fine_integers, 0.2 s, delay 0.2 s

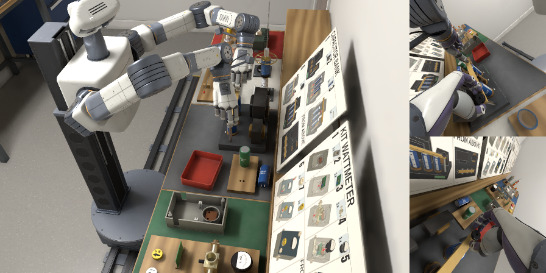R 524 -82 142, 0 0 -100, 34 -94 0, 30, tips 15 24 124, 24 69 125, 6 69 125, -10 40 66, -21 39 60. L 524 120 142, 0 0 -100, 6 100 0, 30, tips 15 -24 124, 24 -70 125, 7 -70 126, -10 -40 66, -21 -39 60. Base. Camera 673 -1024 986, -18 70 -69, 98 19 -7
52437,-8226,14211,-30916,-5348,44,3040,1518,2388,12440,2386,6945,12518,595,6912,12521,-958,4007,6588,-2136,3865,5998,52389,11976,14244,-870,-31388,-27,3049,1501,-2424,12424,2358,-6964,12522,654,-6983,12564,-987,-4010,6613,-2108,-3917,5978,0,0,0

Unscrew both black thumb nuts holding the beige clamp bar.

52411,-8224,14218,-30880,-5552,48,2071,1518,2888,12440,2386,6545,12518,595,6412,12521,-960,4010,6587,-2118,3859,6003,52373,11977,14243,-660,-31389,-28,2042,1501,-2924,12424,2358,-6564,12522,654,-6383,12564,-990,-4008,6588,-2082,-3918,5995,0,-1,-1
